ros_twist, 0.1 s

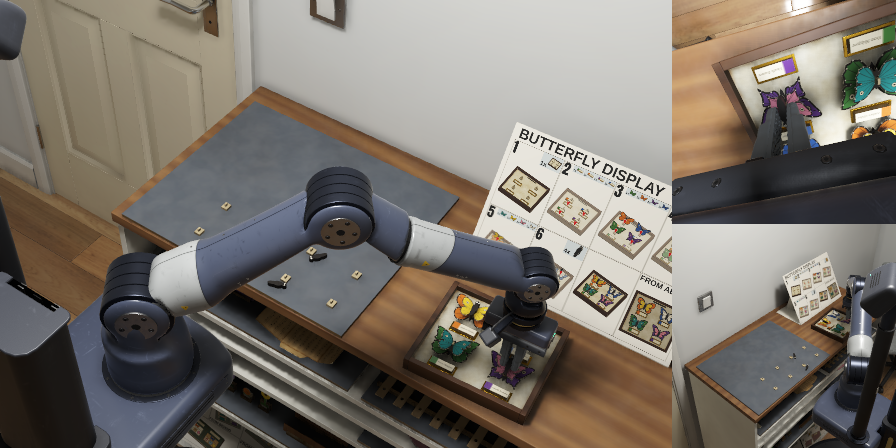R 411 -501 64, 0 0 -100, -6 100 0, 10. Base. Camera -619 -777 1443, 59 37 -72, 55 -83 3

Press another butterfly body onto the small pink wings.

twist: {linear: {x: 0.001, y: 0.003, z: -0.014}, angular: {x: 0.00, y: 0.00, z: 0.00}}
gripper: {position: 0.000}
cmd_vel: {linear: {x: 0.000, y: 0.000}, angular: {z: 0.00}}
